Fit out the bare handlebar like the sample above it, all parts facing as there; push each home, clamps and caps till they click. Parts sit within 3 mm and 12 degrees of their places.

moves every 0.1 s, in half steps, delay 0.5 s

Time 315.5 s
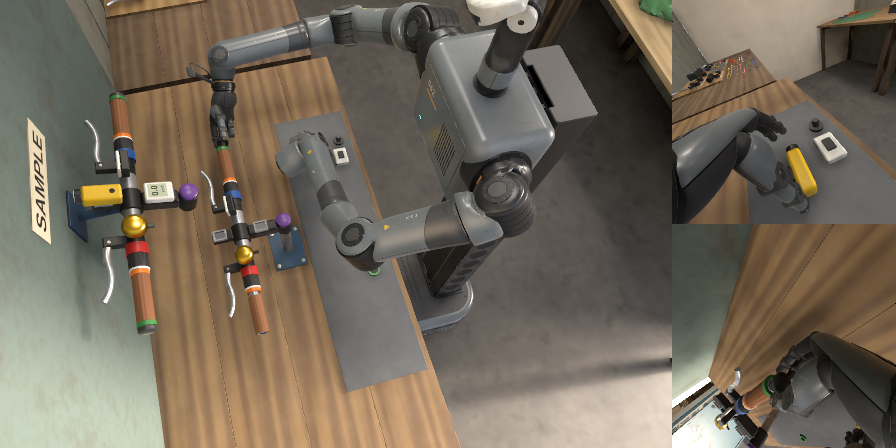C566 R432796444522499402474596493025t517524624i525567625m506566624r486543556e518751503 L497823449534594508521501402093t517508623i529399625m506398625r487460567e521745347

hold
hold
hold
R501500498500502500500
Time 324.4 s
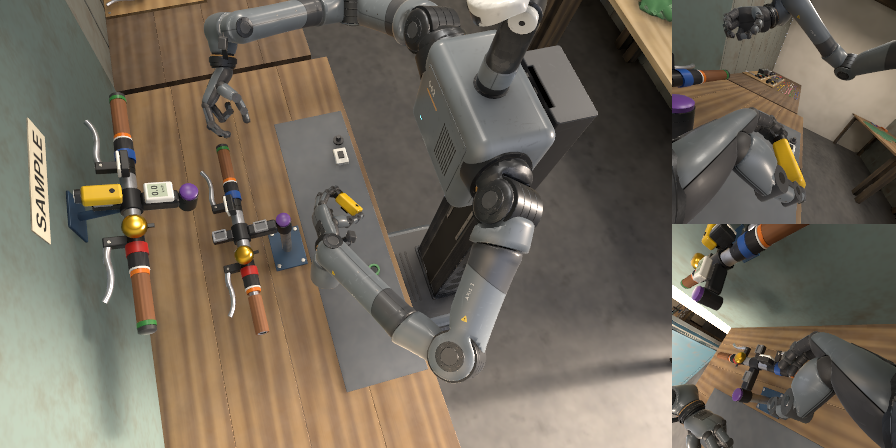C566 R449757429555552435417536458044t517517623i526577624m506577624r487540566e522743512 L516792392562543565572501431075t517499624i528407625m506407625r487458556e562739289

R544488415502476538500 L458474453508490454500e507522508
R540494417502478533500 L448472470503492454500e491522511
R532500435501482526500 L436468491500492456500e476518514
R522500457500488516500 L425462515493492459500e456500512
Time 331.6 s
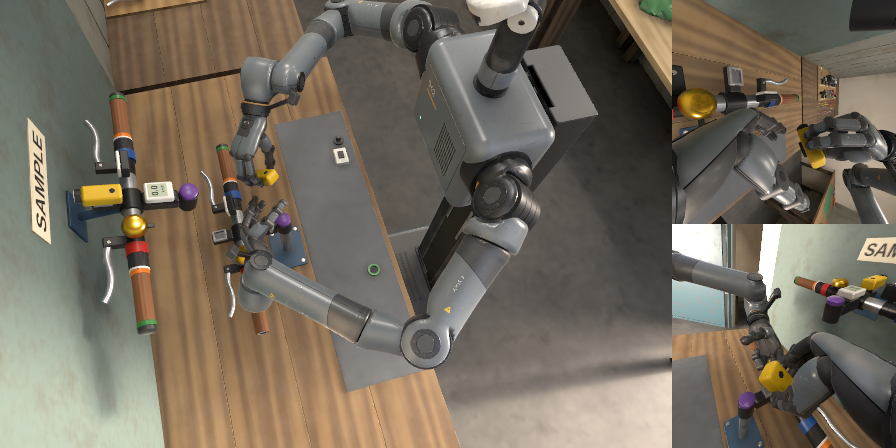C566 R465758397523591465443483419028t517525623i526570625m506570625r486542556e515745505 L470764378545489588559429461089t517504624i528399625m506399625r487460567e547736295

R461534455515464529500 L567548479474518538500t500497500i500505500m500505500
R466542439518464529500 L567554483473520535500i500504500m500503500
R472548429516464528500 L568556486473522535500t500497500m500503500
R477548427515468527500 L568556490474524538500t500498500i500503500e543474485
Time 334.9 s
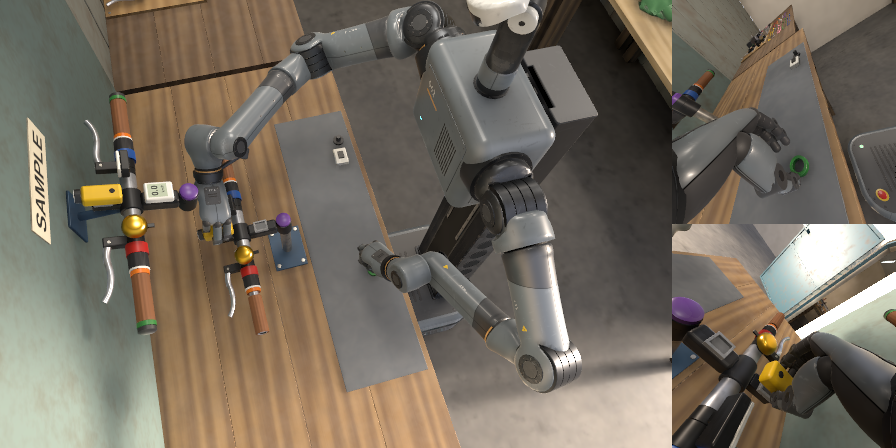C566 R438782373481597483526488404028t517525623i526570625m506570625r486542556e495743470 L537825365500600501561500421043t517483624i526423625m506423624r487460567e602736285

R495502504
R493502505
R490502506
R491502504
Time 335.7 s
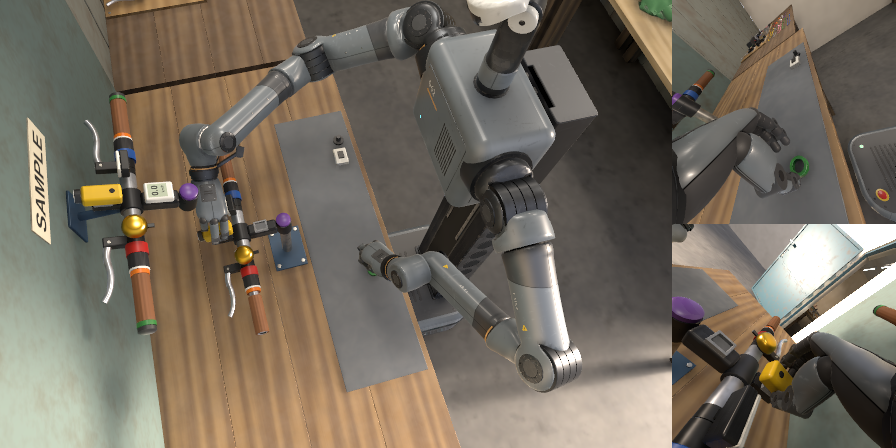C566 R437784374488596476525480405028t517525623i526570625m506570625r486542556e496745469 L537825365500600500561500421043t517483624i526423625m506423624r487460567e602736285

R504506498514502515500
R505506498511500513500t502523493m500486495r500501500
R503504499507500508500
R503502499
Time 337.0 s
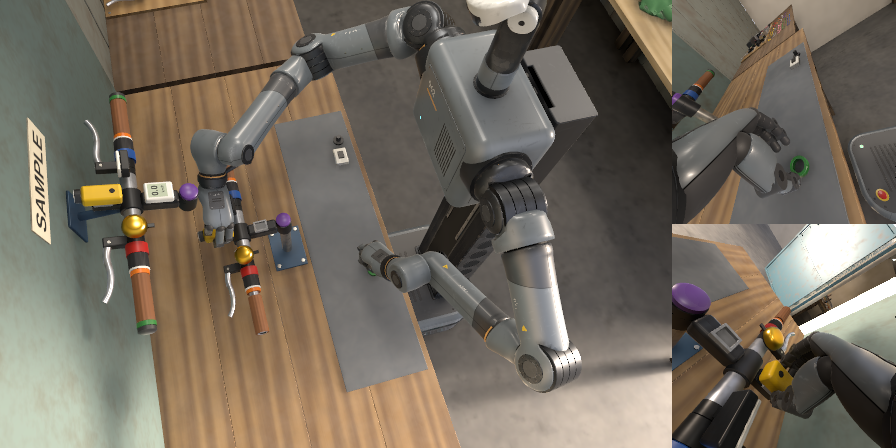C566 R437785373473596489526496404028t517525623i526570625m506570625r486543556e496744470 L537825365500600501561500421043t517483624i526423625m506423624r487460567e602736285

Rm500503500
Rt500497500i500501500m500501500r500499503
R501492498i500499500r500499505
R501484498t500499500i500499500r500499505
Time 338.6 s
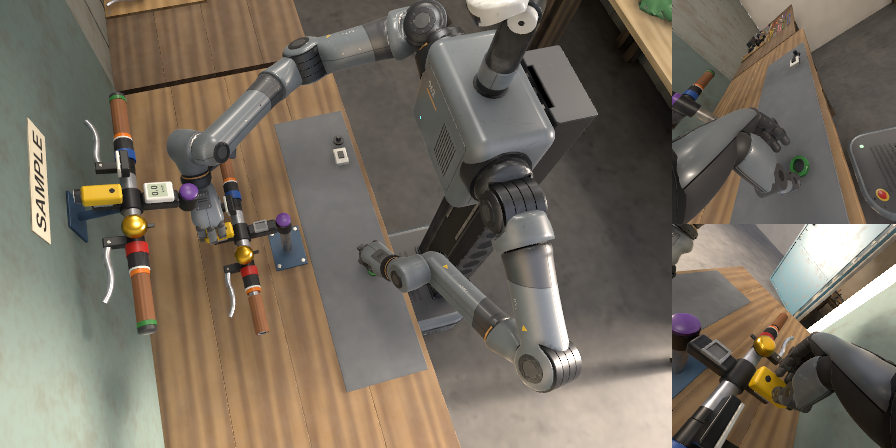C566 R437779372494600498526499403013t517532624i525563625m506561625r487540566e491737461 L537825365500600501561500421043t517483624i526423625m506423624r487460567e603736285

R500514500t499498501i500502501m500500501
R500522500t500508497i500497499m500495498r500501500
R499532502t502518492i499492496m500490495r500500497
R497540501501500498500t501515495i499493498m500493497
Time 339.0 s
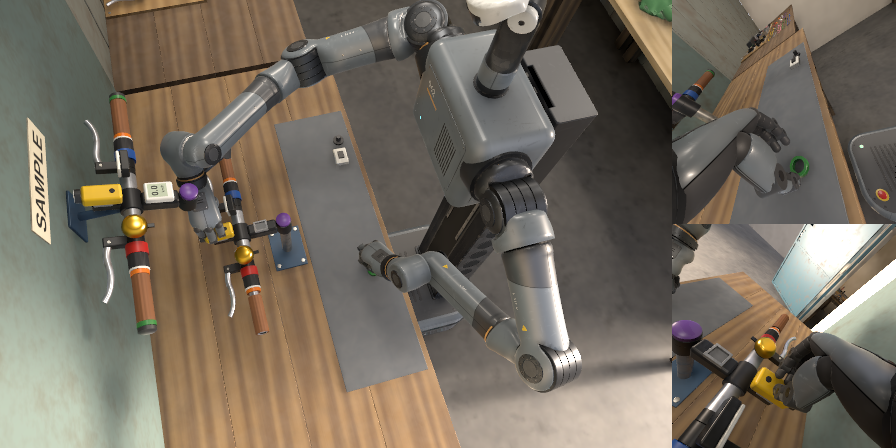C566 R437779372499600500526500403004t518537622i525558624m506557623r487540565e490735457 L537825365500600501561500421043t517483624i526423625m506423624r487460567e603736285

R498540496t501511497i500496499m500498499r500500497
Rr500500497
R498538499t501506498i500498500
R498534499t501504498i500499500m500501500r500500498
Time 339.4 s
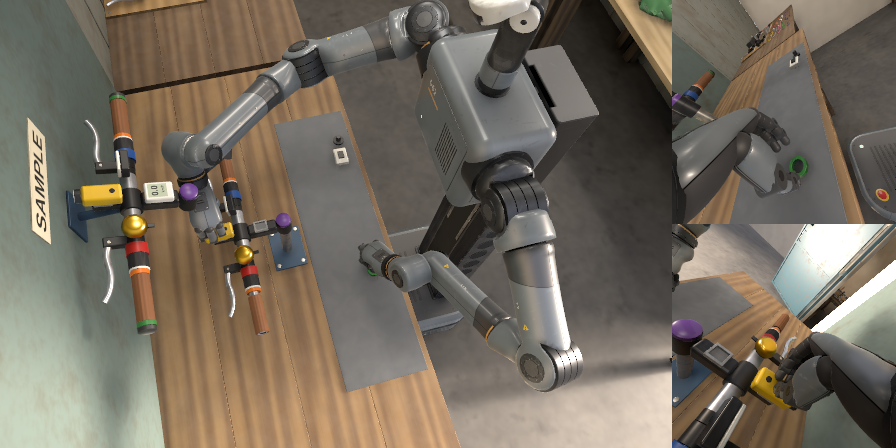C566 R437780372498600499526500403000t518539622i524556623m506554623r487540565e490735457 L538825365500600500561500421043t517483624i526423625m506423624r487460567e602736285

R498524499t500498500i500504501m500506501r500500501
R498510499t500487502i501513502m500515503r500500504
R498500499t499479503i502520503m500519503r500500506
R497494501t499477503i502520502m500516502r500500505
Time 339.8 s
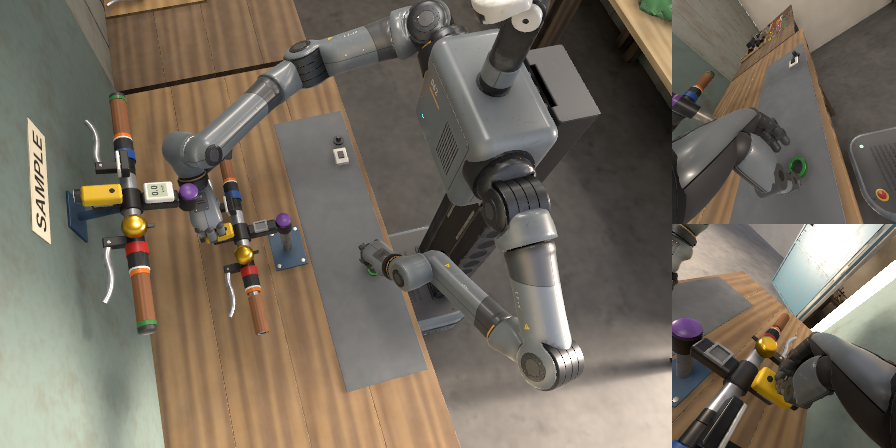C566 R437780372498600499526499403000t517543621i524553622m506551621r487540561e491735456 L538825365500600500561500420043t517483624i526423625m506423624r487460567e602736285

R501494503t499480502i502517501m500512501
R501494503t500492501i501505500m500505500
Rt500499500m500501500
Rt500503500i500497500m500499500
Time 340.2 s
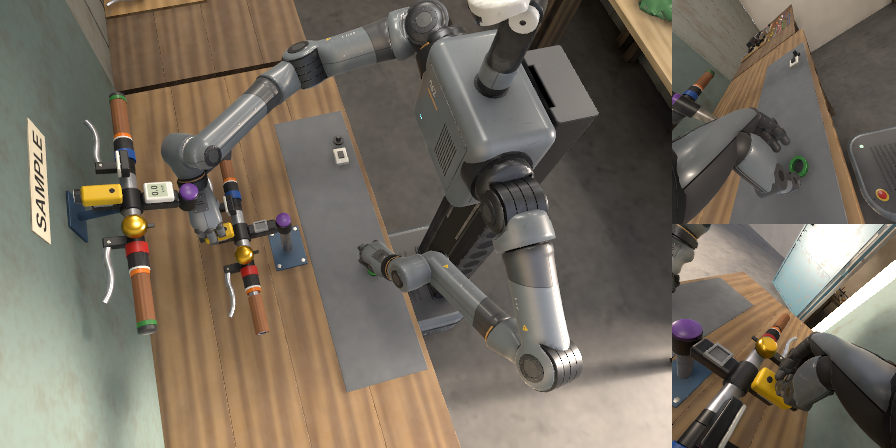C566 R437780372499600500526500404003t518539621i524557623m506560623r487540563e490736456 L537825365500600501561500421043t517483624i526423625m506423624r487460567e602736285

Ri500498500
L500508500
L499516502
L501524503
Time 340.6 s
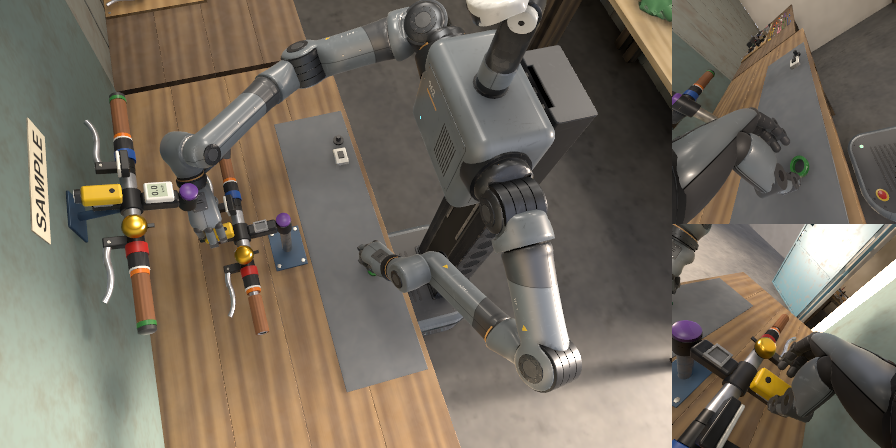C566 R437779372499600500526500404041t516517624i526575624m506574625r487540567e490735457 L537825365500600501561500421043t517483624i526423625m506423624r487460567e603736285

L500532500500498500500
L499534502
L499530502
L502520501
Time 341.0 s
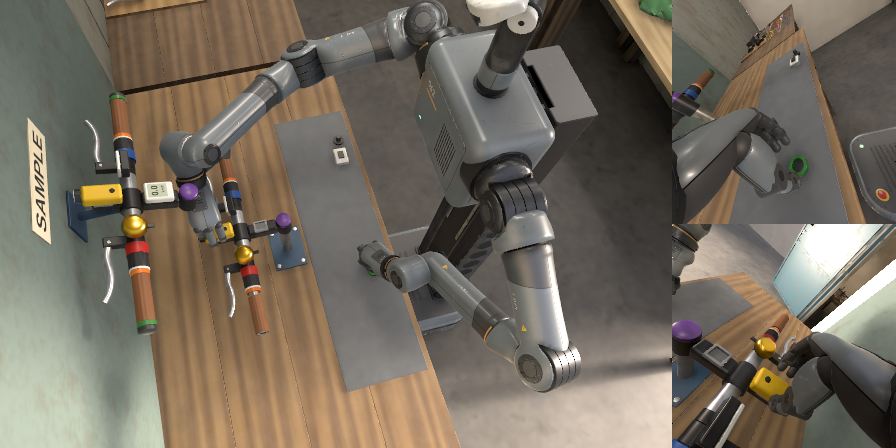C566 R437779372499600500526500404037t517520624i526573624m506573625r487540567e490735457 L537826365500600501561500421043t517483624i526423625m506423624r487460567e603736285

L503510499t500496500i500503500m500503500
L500504500t500494500i500505500m500505500
hold
Li500505500m500505500
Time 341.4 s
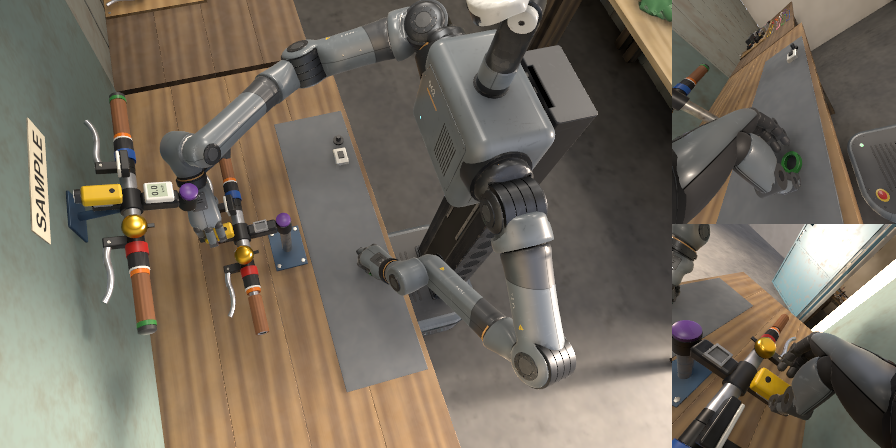C566 R437779372499600500526500403036t517520624i526573624m506573625r487540567e490735457 L537833365500600501561500421043t517483624i526423625m506423624r487460567e603741287

Lt500494500i500505500m500505500
L500504500500500500500i499505500m500505500
L500504500t500493500i499506500m500505500
Lt500492499i499506500m500505500
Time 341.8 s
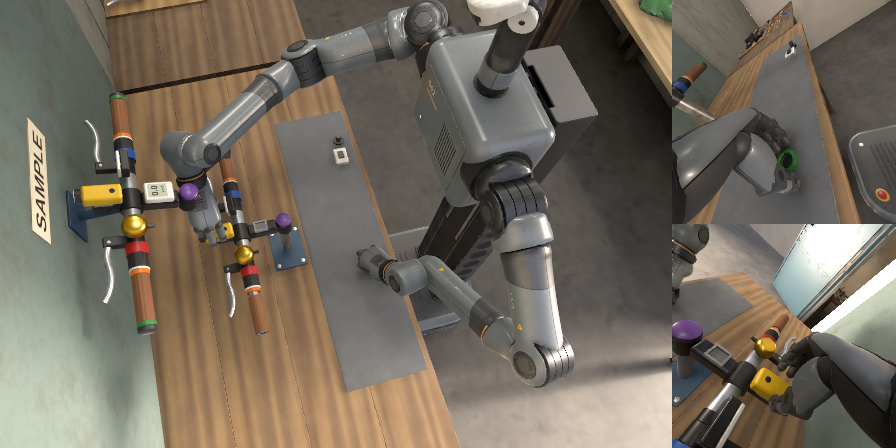C566 R437779372499600500526500403036t517520624i526573624m506573625r487540567e490735457 L537834365500600501561500421040t517483624i526426625m506427624r487460567e603743288

Lt500492499i499507499m500505500
Lt500497499i499508499m500500499
Li499508499m500500499
Lt500494499i500502499m500503499
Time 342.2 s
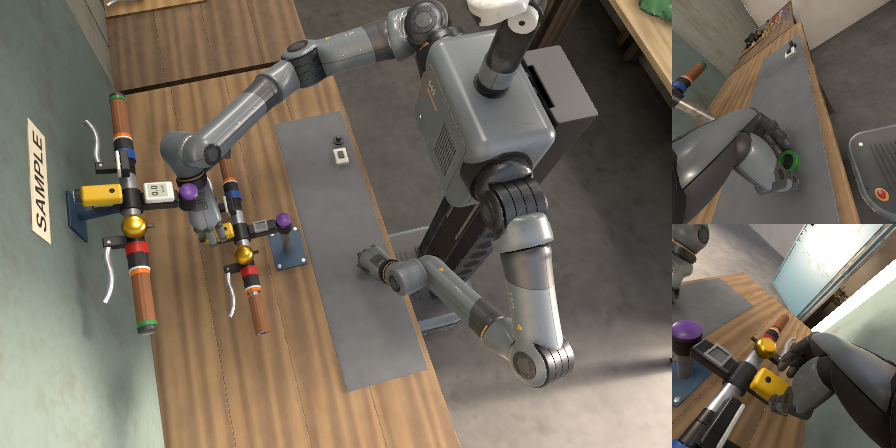C566 R437779372499600500526500403036t517520624i526573624m506573625r487540567e490735457 L537834365500600500561500421034t517481624i526430625m506432625r487460567e603743288

Lt501489498i500503499m500506499r500500498
Lt502486498i500504499m500506499r500500497
L501502498t502487498i500506499
R504498500 L501500498m500506498r500500497
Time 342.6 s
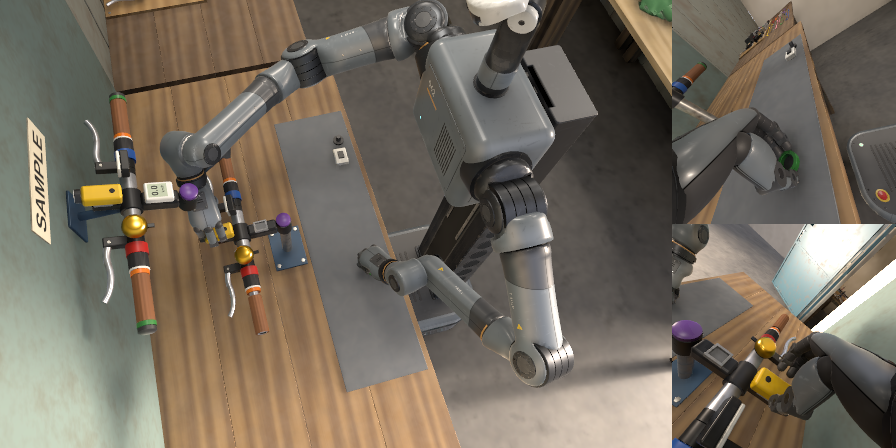C566 R437779372499600500526500403036t517520624i526573624m506573625r487540567e490735457 L537834366500600501561500421029t516479624i525434625m506434625r487460567e603743288

R512494502e496498511 L499494497t501489498r500500497
R524482507e499498527 L498484495498498499500
R534472510 L494476490499494497500r500500497
R544464516500498500500 L486472472501486494500
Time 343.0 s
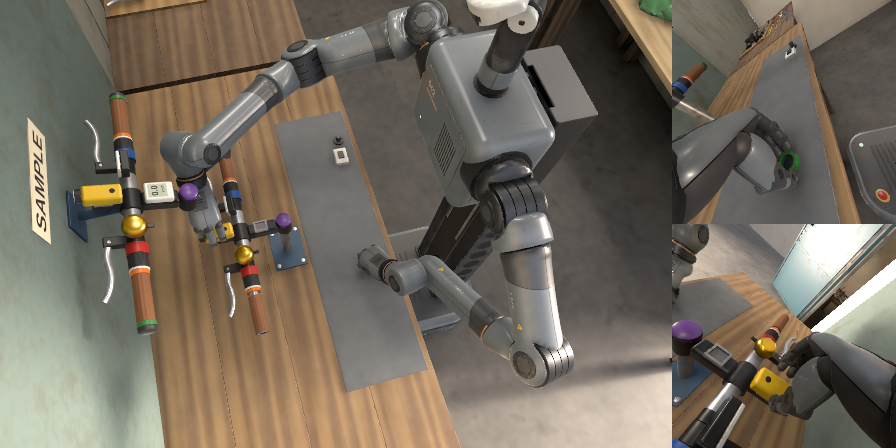C566 R437779372499600500526500403036t517520624i526573624m506573625r487540567e490735457 L537834366500600501561501421028t516478624i525434625m506434625r487460564e603743288

R554464522497496501500t500503500i500498500m500497500 L477470452501478489500
R558480531494490506500t500502500i500499500m500499500 L465474432502468485500r500499497
R559500543492484509500t501506499i500498500m500497499r500500498 L457476422503462483500
R557526558492478514500t500503500i500497500m500497500r500500501 L452476418505458482500
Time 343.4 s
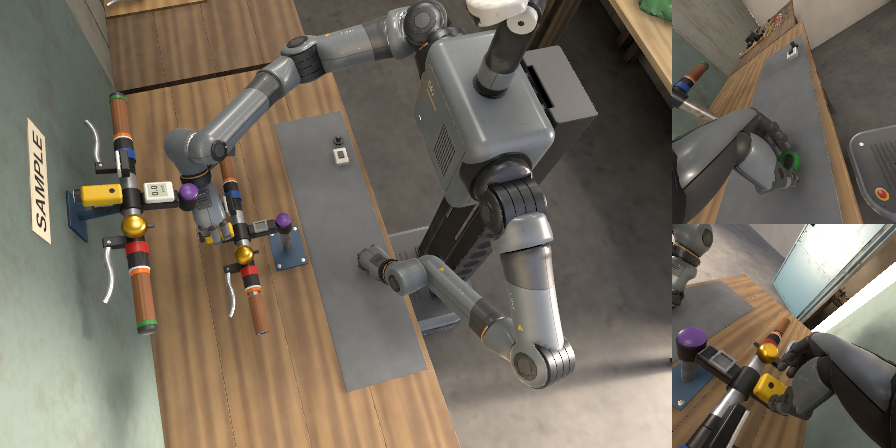C566 R440776373499600500526500404036t517520624i526573624m506573625r487540567e490735460 L537832365501600500562500422027t517478624i525434625m506434625r487460561e603742287

R555544573493474517500t500503500i500499500m500498500r500500499 L451474419506456481500
R553550581496472516500t500500501i500499500r500500501 L451470424508456482500t500489498r500498499
R554550583499472513500t500502500i500499500m500499500 L449468427512458484500
R553548585503472511500t500506498i500496499m500497499r500500499e549496576 L450470430514458483500
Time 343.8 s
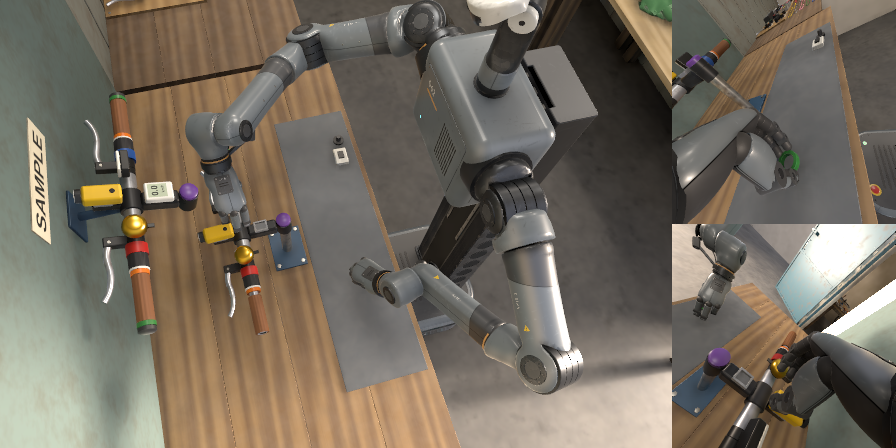C566 R452771379495600497532499405033t517522624i526572624m506572625r487540567e493737472 L531826353510599503576494436027t517478624i525434625m506434625r487459558e602733284

R551548584506472510500t500500499i500499500m500499500r500500501 L450470435517456482500
R550548586508472507500t500498500 L449470439521456484500
R549546588509472505500r500500501 L451472445523460488500
R550544590510470503500 L453474450525462489500
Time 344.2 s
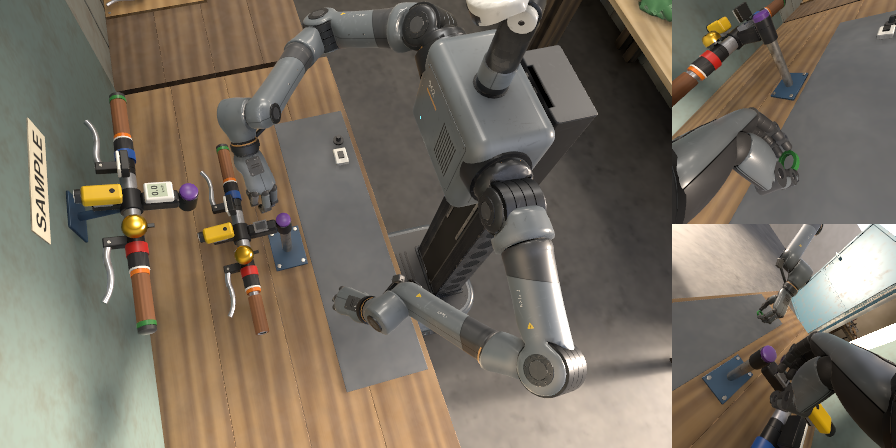C566 R464780395484598491550500413028t517525624i526570624m506570624r487540566e502743490 L521820335521597514592485463027t517478624i525434625m506434625r486458557e598722281

R551544589509468500500 L452474454528462488500
R550544586510468499500 L452474459529464489500
R548544585510466499500 L451476461532464493500
R549542583509464496500 L451478465533466494500
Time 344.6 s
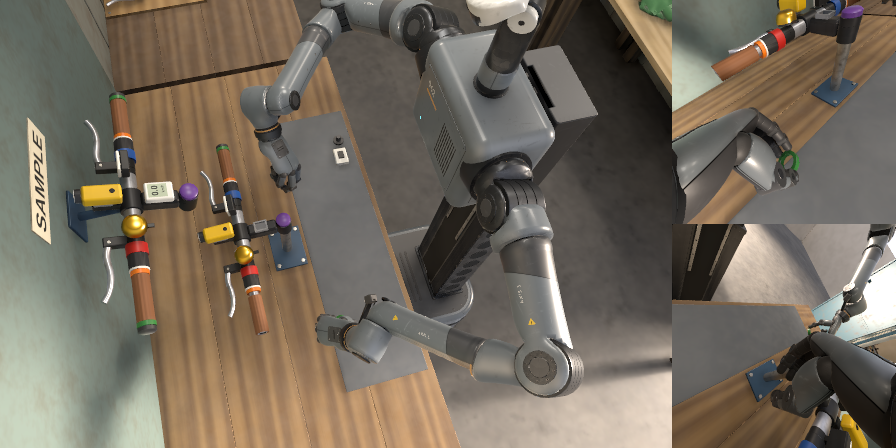C566 R476790414479597491567507426026t517526623i525569624m506568624r487540567e513742506 L510813322525590536597477492027t516478624i525434625m506434625r486457556e593715279

R551542584508464493500 L451480470538468494500
R552544582508462493500 L449480473539470497500e482532504
R554544579509460492500 L450484479540470498500
R553544576509460489500 L447486484544472500500
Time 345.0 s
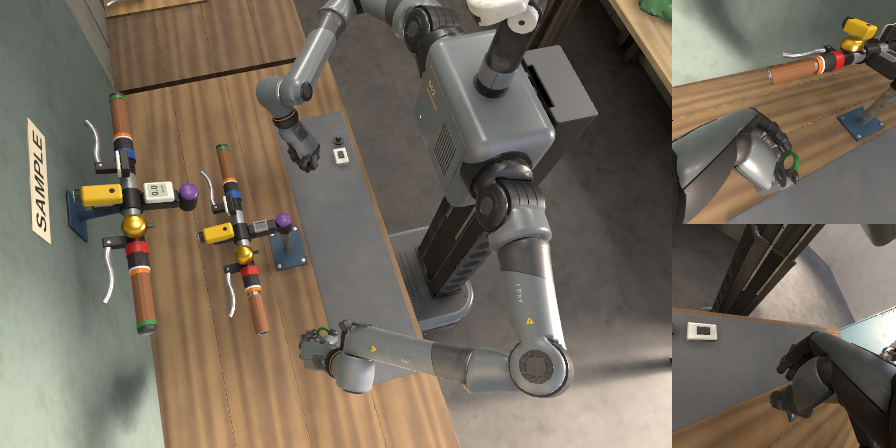C566 R487800433479598492583513445027t517525623i526569624m506568624r487540567e523736517 L499807313518577561594468513027t516478624i525434625m506434625r486457556e590715279

R553542574509460489500 L450488487545474502500
R549538564510462490500 L451492493544476504500
R542534556510468490500 L454494499543480506500
R528524539508478491500 L459496504540484507500
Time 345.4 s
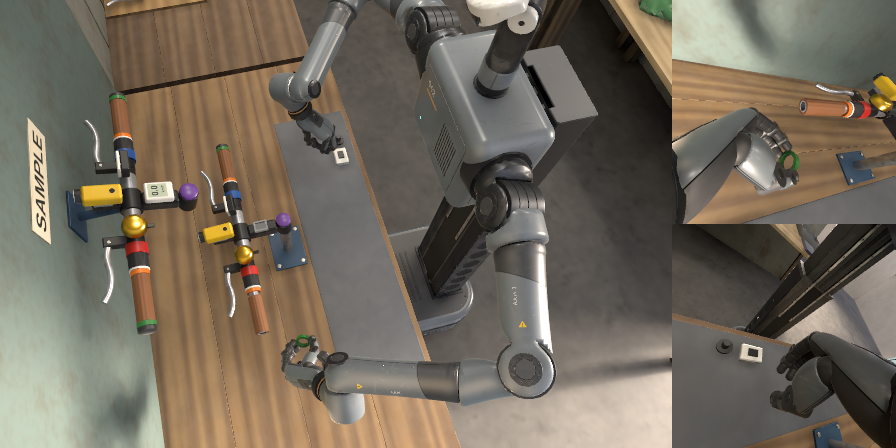C566 R498810452486599493595512472027t517525623i526569624m506568624r487540567e530730523 L487802307503556583588459525027t516478624i525434625m506434625r486457556e586722280

R517514523506486494500 L465498505534486505500e486558529
R508508509 L475500507523490504500e491546525
R505504503503498499500 L488502505514494503500e495530518
R502500501 L495500502508498502500e499518511
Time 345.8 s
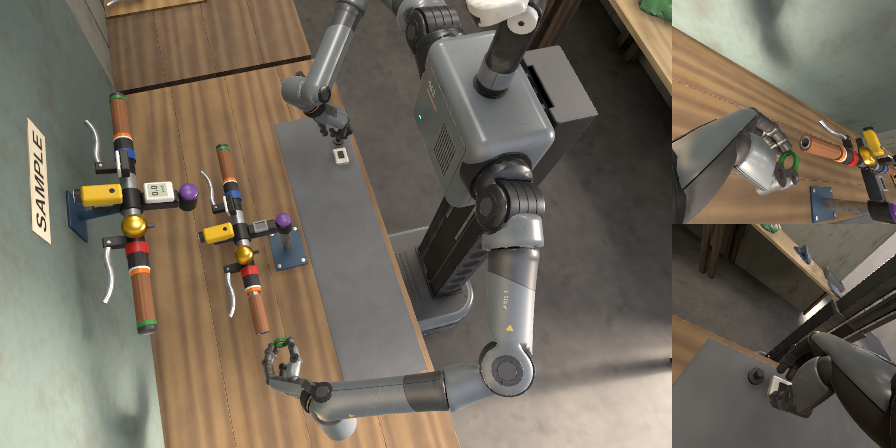C566 R510819467495600497600505502027t517525623i526569624m506568624r487540567e534728525 L475798305485525596584452526027t516478624i525434625m506434625r486457556e582734283

R500498500500500500500
hold
L500500500500498500500
hold
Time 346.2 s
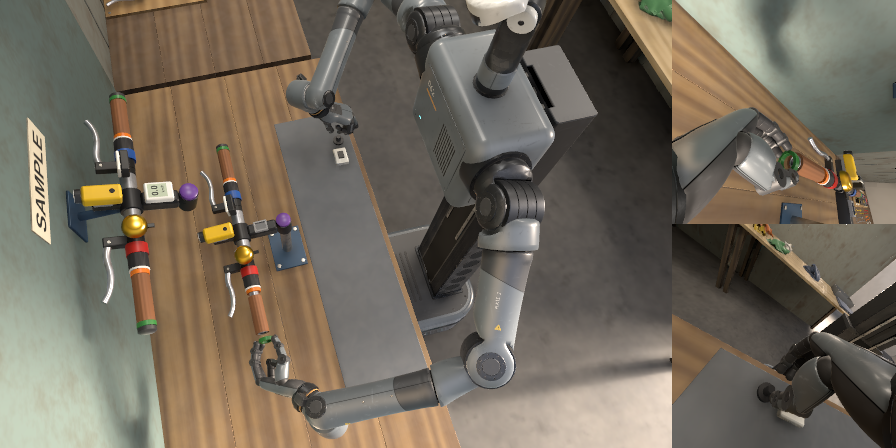C566 R513822472499600500599501511027t517525623i526569624m506568624r487540567e534729525 L468797306476502597584450522027t516478624i525434625m506434625r486457556e578746288

hold
L500498500
hold
hold
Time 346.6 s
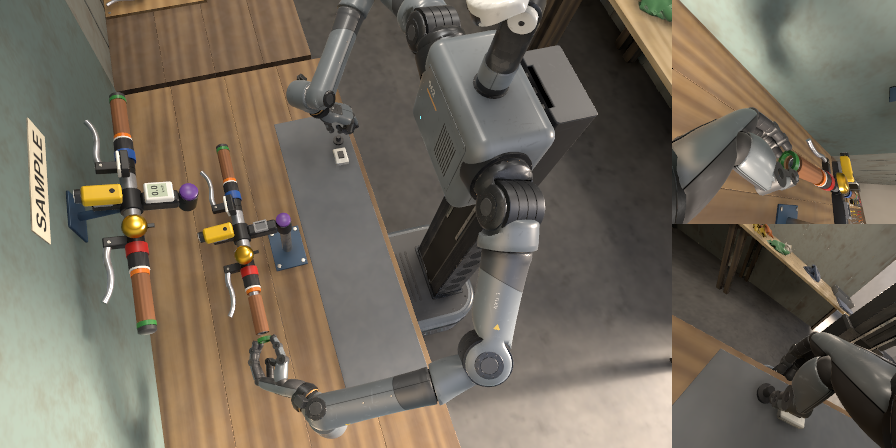C566 R513822472499600500599501511027t517525623i526569624m506568624r487540567e534729525 L467797306475500597584450521027t516478624i525434625m506434625r486457556e578748290

Lt502489498
L500500504
L499500506500498500500
L498500508498496499500
L499498511498496499500
L499498511
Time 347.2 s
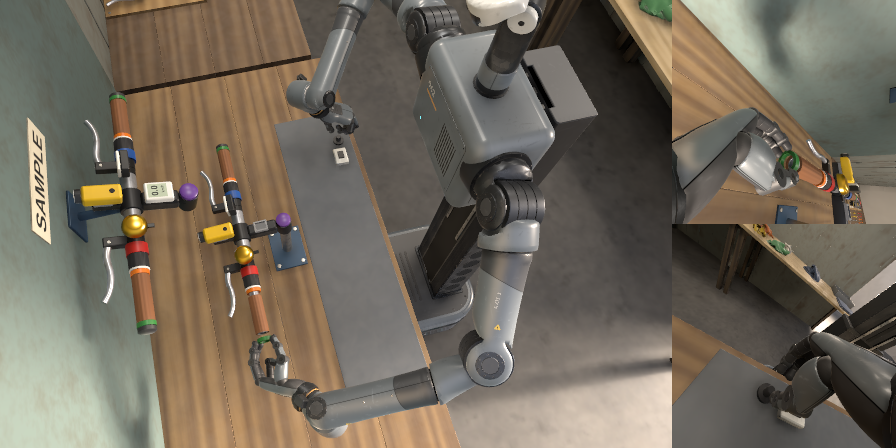C566 R513822472499600500599501511027t517525623i526569624m506568624r487540567e534729525 L467797306474500597584450522027t516478624i525434625m506434625r486457556e578748289

L499500511
L497500510
L496500511
L499500511
